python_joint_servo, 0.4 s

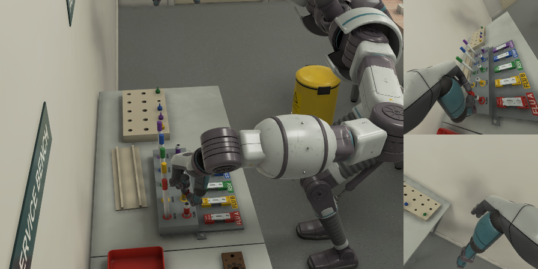R joints 142 52 -73 121 79 -96 66, 658 -160 283, 0 0 -100, 100 0 0, 119, tips 21 -14 152, 30 130 154, 6 130 155. L joints 134 81 -91 72 125 -77 -75, 703 677 94, 14 2 -99, -48 88 -5, 2, tips 24 -41 133, 27 -70 135, 9 -56 79. Torso joints 287. Camera 792 1739 1014, -10 -82 -57, -99 11 1
right.servo_j([2.484, 0.913, -1.281, 2.110, 1.386, -1.684, 1.156])
right.gripper.move(0.119)
right.move_thumb(0.021, -0.014, 0.152)
right.move_index(0.030, 0.130, 0.154)
right.move_middle(0.006, 0.130, 0.155)
left.servo_j([2.337, 1.411, -1.593, 1.250, 2.179, -1.349, -1.309])
left.gripper.move(0.002)
left.move_thumb(0.024, -0.041, 0.133)
left.move_index(0.027, -0.070, 0.135)
left.move_middle(0.009, -0.056, 0.079)
torso.move(0.287)

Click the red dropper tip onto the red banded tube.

left.servo_j([2.319, 1.412, -1.594, 1.249, 2.183, -1.332, -1.322])
left.gripper.move(0.000)
left.move_thumb(0.025, -0.048, 0.130)
left.move_index(0.028, -0.064, 0.131)
